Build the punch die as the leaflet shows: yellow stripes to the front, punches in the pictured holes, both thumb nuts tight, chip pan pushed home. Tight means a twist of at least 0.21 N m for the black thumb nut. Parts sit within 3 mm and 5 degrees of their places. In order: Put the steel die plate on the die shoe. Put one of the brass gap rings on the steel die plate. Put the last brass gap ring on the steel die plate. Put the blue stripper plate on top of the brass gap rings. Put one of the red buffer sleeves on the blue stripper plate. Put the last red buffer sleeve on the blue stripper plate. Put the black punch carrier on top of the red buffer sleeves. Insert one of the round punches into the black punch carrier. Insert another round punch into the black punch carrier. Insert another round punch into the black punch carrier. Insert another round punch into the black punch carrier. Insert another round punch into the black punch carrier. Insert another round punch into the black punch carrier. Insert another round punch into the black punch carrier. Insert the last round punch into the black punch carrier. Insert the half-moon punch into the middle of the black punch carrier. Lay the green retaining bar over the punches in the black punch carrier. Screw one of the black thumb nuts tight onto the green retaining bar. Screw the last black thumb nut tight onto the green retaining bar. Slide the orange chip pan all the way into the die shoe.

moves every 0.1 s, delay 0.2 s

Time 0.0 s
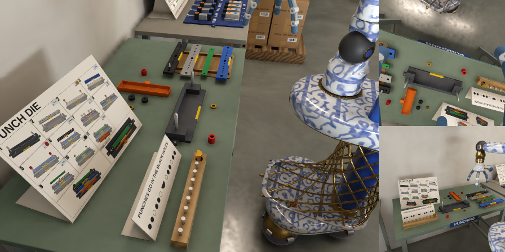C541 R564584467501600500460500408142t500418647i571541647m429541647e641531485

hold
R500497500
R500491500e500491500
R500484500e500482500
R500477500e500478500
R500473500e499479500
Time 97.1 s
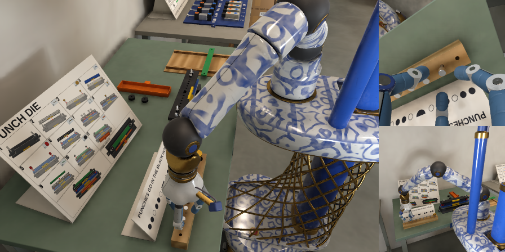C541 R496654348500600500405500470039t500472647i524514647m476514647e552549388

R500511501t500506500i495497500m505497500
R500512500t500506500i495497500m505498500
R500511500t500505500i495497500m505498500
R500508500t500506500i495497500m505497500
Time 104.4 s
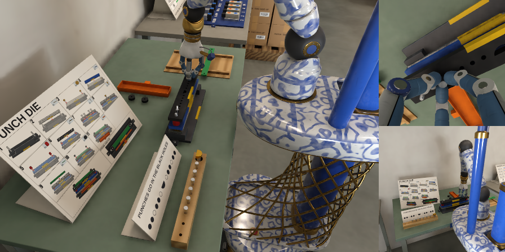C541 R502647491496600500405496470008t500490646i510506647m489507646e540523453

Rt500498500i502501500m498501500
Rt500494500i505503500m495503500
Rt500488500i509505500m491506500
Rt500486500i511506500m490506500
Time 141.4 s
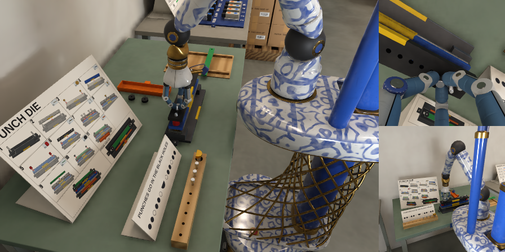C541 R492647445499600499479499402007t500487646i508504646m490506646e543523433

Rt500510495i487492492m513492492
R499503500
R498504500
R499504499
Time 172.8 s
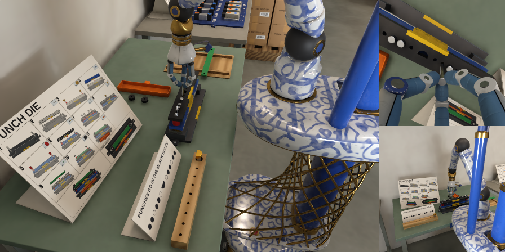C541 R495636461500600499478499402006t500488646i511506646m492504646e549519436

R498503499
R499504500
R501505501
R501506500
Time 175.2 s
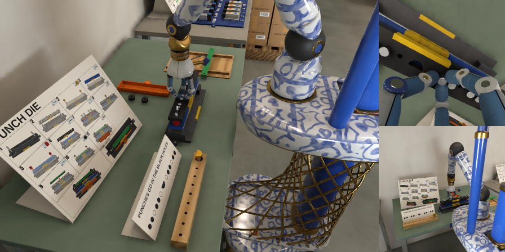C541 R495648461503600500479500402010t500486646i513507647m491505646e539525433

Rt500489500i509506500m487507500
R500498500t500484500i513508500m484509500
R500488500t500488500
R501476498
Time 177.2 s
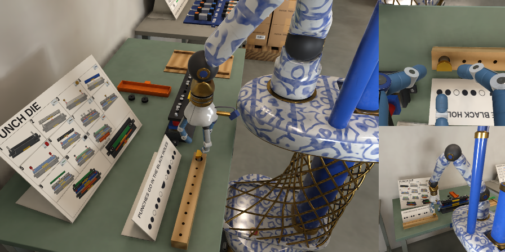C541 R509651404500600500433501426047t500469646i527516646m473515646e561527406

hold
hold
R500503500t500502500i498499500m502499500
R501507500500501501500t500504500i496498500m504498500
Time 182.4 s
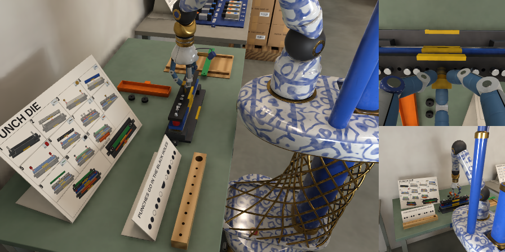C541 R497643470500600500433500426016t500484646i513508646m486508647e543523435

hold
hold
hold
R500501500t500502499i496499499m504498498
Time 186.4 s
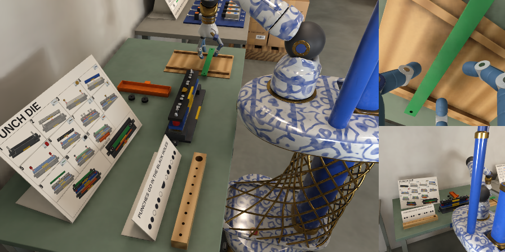C541 R523660563500600499402500522062t500461646i534519647m466519646e521557493

R500508503
R500512502
R500514501500499501500
R500514501
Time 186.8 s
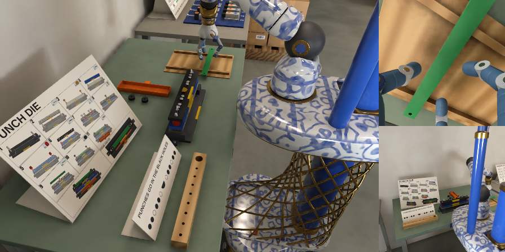C541 R522663563500600499402500522062t500461646i534519647m466519646e521558494

R500513500
R500510499
R500507500
hold
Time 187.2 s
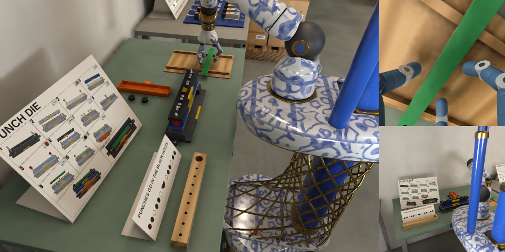C541 R522669563500600499402500521062t500461646i534519647m466519646e521561496

hold
hold
Rt500516501i488493500m512493500
hold
Rt500517500i489494500m511494500
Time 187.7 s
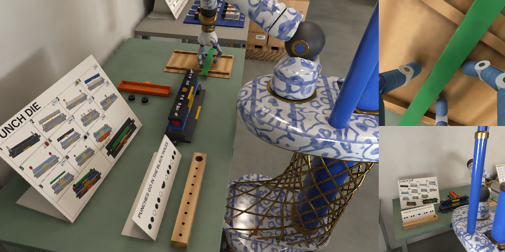C541 R522670564500600499402500521062t500461646i534519647m466519646e521562497

Rt500512499
Rt500517497i495497500m504497500
Rt500521495i493495499m506495499
Rt500523492i491491497m507492498
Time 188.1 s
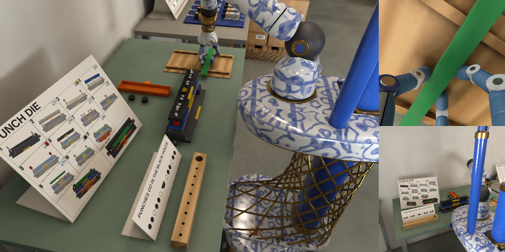C541 R522670564500600499402500521037t500476648i524515647m477515647e521562497

Rt500525488i490486495m509487496
Rt500524486i490481493m510482494
Rt500521487i491478492m510478492
hold
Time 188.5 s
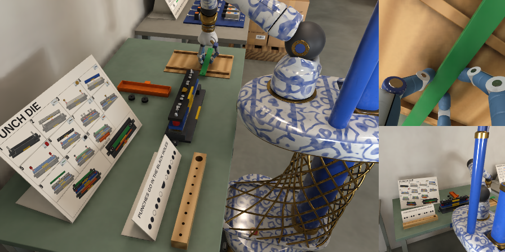C541 R522670564500600499402500521034t500482649i522518648m478518648e521562497

hold
hold
hold
R500497500e498501498
R500492500
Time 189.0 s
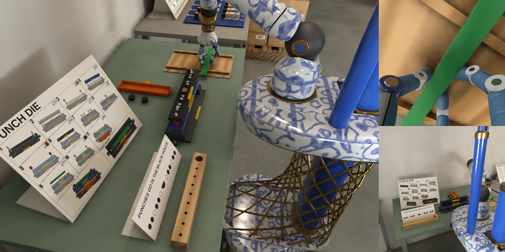C541 R522670564500600499402500521033t500479648i522514647m478514647e521562497

R500485500
R501479497
R501472486
R501468474
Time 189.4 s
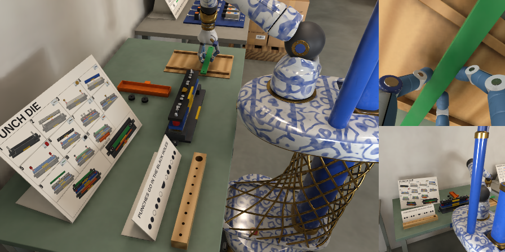C541 R522667564499600500402500521033t500478648i522514647m478514647e521561495

R503474461e499471466
R504484452
R503488449
R503488449
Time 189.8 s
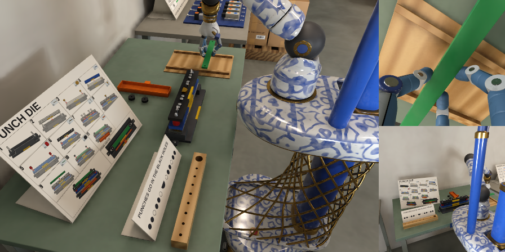C541 R523655553499600500402499521033t500478648i522514647m478514647e522549484

R500488448
R497489448e509480458
R493489448
R489488449
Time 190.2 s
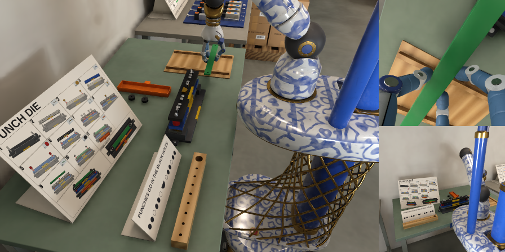C541 R524650530499600500402499521033t500478648i522514647m478514647e526536468

R485488450
R481488452e514490459
R476488453
R473489455
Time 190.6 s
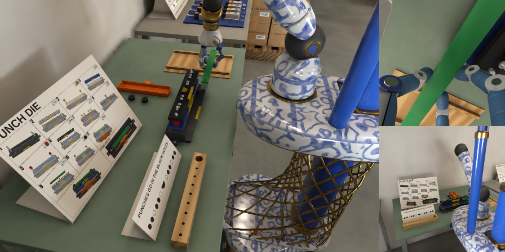C541 R520645508499600500402500521033t500478648i522514647m478514647e532528449

R471489457500501500500
R470489457e510502468
R470490458e508505471
R471493460e506505476
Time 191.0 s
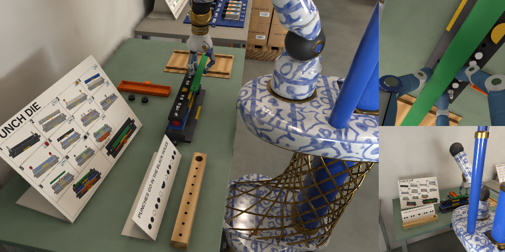C541 R509641488500600500402500521033t500478648i522514647m478514647e538526433

R479504472e499507485
R489514485e492508494
R496511495e493505499
R499503499e498501501
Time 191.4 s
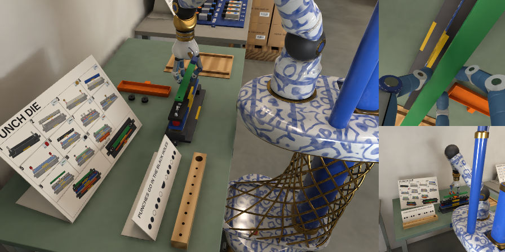C541 R497639472501600500402501522033t500478648i522514647m478514647e540529422

Re500500501
hold
R500500501
R501502502499500499500
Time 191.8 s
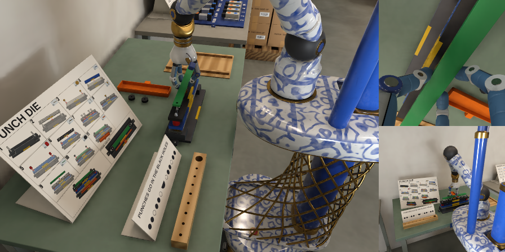C541 R496642470501600499402501522033t500478648i522514647m478514647e538530421

R501503502
R500503502499499499500
R500503501500499499500
R500504500
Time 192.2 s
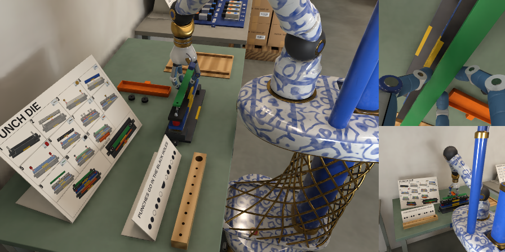C541 R496643471501600498402502522033t500478648i522514647m478514647e537531422

R500506500
R500507500
R500507500
R500505500
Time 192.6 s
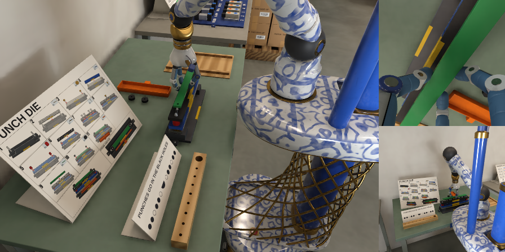C541 R496645471502600499402503521033t500478648i522514647m478514647e535532422

hold
hold
R500501500
R500499500
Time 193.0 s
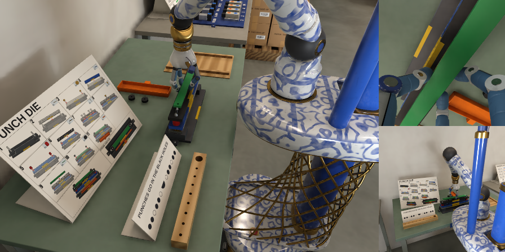C541 R496646471502600498402502521032t500478648i521513646m478514647e534532423

R500499500500501500500
R499499499
hold
R500499500
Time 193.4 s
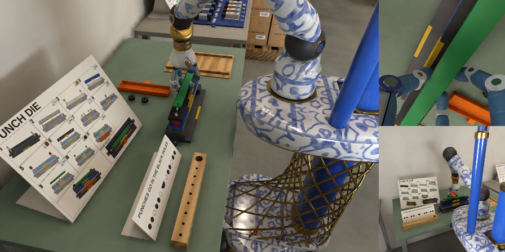C541 R496646471502600498402503522032t500478648i521513646m479514647e535532423

hold
hold
R500500500501500498500
R500502500502500496500
R499504499502500496500
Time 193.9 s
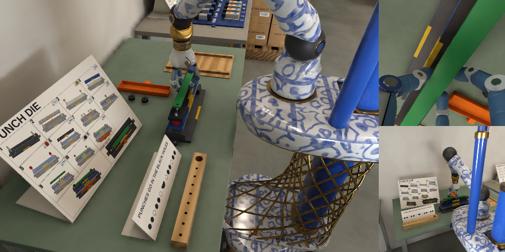C541 R496645471502600498402503522032t500478648i521513646m479514647e535532423

R499504499502500497500
hold
hold
hold
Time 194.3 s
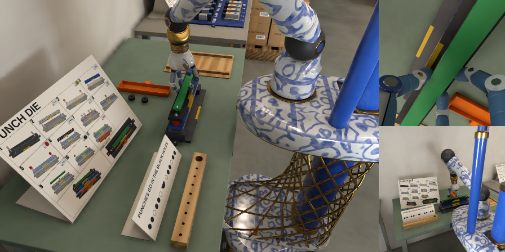C541 R496647471508600501403507522032t500478648i521513646m479514647e532536420

R501500500t500503499i500499500m500499500
R501501500t500499500i499500500m501500500
Ri501500500m499500500
Rt500499500i501500500m499500500
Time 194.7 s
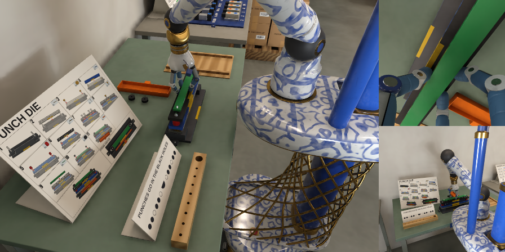C541 R496647471508600502403507522034t500477649i522514647m478514647e532536420

Rt500499500i502500500m498500500
R500498501t500498500i503501500m497501500
R500488500t500490498i509503499m491503499
R498477501t500487498i514506499m487506499e511492497
R490474505500497501500t500487498i512506500m488505500e506495500
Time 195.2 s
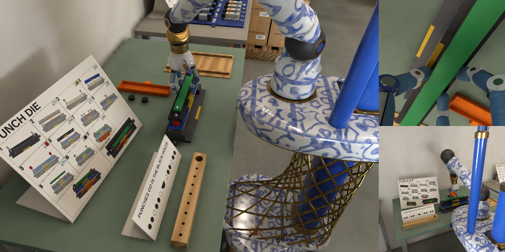C541 R496646471508600502403507522040t500474649i524516647m476516647e532536420

R479479509499495501500t500493499i507503500m494503500
R469498514499492501500i501500500m499500500
R464517517499490501500i499499500
R461526518499490502500
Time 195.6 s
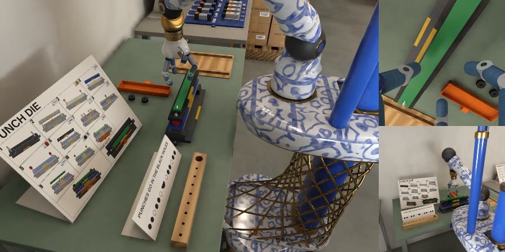C541 R490637474506600501402506517066t500460647i536521646m464521647e535533421

R462527518499490503500e468528520
R462527518499490503500e471529520
R462527518499490503500e473529523
R463528517499490504500e476530524
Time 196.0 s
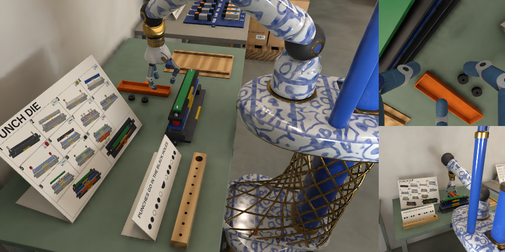C541 R473648482504600501400504501064t500460646i535520646m465520647e521544429

R467529515499491504500e480529522
R478528510499494503500e485525516
R489524505
R497514502
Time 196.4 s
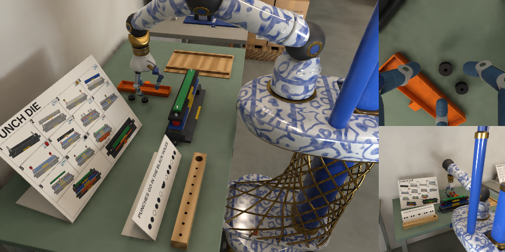C541 R458660488501600499401501488064t500460646i535520646m465520647e510557439

hold
hold
hold
R499505500t500502500i498499500m502499500
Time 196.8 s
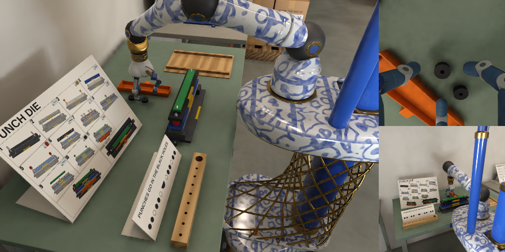C541 R456665489500600499401500487064t500460646i535520646m465520647e507562441

R499510501t500505500i496498500m504498500
R500514501
R500516500t500505500i496498500m504498500
R500514500t500505500i496498500m504497500
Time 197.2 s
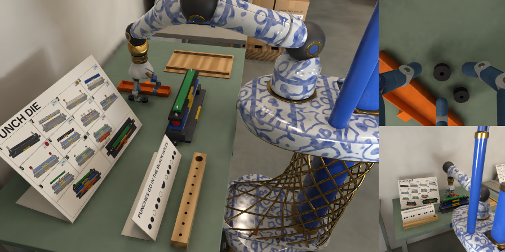C541 R456668490500600499401500487059t500463646i533519646m467519647e507563442

R500510500t500505500i496498500m504497500
R500505500t500505500i496498500m504497500
Rt500505500i496498500m504498500
Rt500504500i496498500m504498500
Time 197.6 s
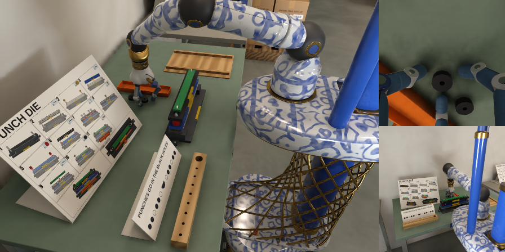C541 R456673490500600499401500487048t500469646i528517646m472516647e505567443

Rt500504500i497498500m504498500
Rt500504500i497498500m504498500
Rt500504500i497498500m504498500
Rt500504500i497498500m504498500
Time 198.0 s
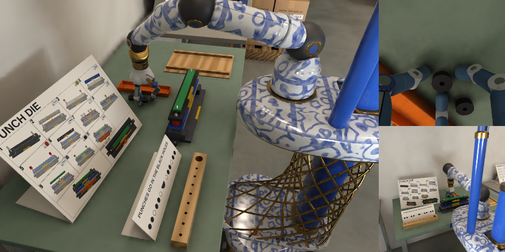C541 R456673490500600499401500487039t500474646i524514646m476514646e505567443

Rt500504500i497498500m504498500
Rt500504500i497498500m504498500
R500499500t500504500i497498500m504498500
R500493500t500504500i497498500m504498500
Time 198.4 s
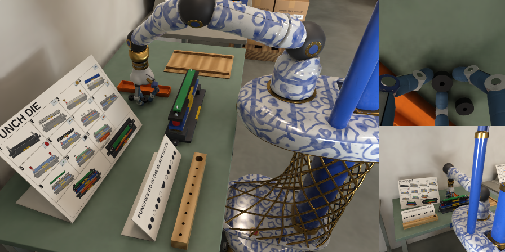C541 R456673490500600499401500487030t500479646i521512646m480512646e505567443

R501486499501498500500t500504500i496498500m504498500
R506480492501490500500t500502499i498499499m502498499
R511477484500481500500t500505497i493496496m507495496
R516477478500472500500t500509495i488493493m512492493e516471486
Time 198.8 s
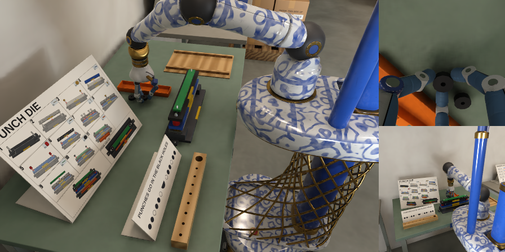C541 R456669489500600500401500484024t500482647i519511647m482511647e506565442

R519478474500466499500t500510495i487492494m513492493e519469484
R521478472500465499500m513493493e521468487
R521478471500464499500i489493495e524468489
R521479471500464499500
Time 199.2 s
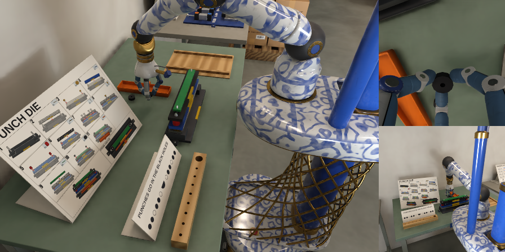C541 R463659479499600500418499443022t500483646i517510645m483509646e513552436

R520479471500464499500
R520478472500464499500
R521479471500465498500
R520479472500465498500e528477495
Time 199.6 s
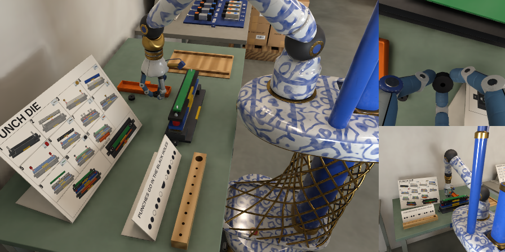C541 R473650466498600499459499409022t500483646i518510646m484509646e525538433

R520479471500464499500e529478497
R520479471500464499500e530479501
R520480472500465499500e530481503
R520484472500466499500e527484504
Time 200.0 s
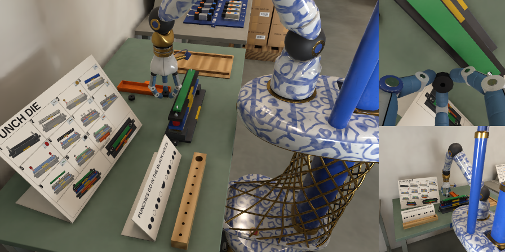C541 R482641454499600499513499401022t500483646i518510646m484510646e538526432

R518492475500469499500e520489503
R512506484500479499500
R505517493500491499500
R501513498
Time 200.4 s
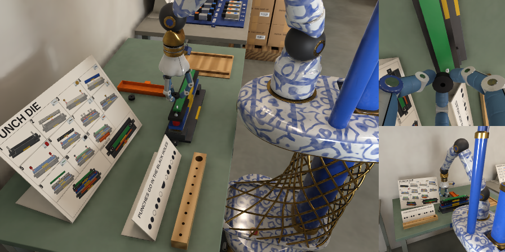C541 R490636442500600499558500418022t500483646i518510646m484510646e550519433

R500504500499500500500
R501500500
hold
R500500500500499500500t500512495i486491493m514491493
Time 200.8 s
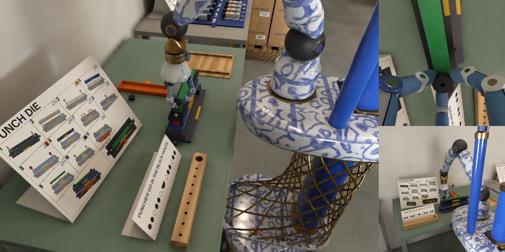C541 R491640441500600499561499421022t500483646i518510646m484510646e547521433

R500501500501497501500t500514494i483490491m516490491
R500503500501496501500t500514493m517490490
R500503499500495500500m517490491
R500503500500495500500t500513493i484490491m516490491
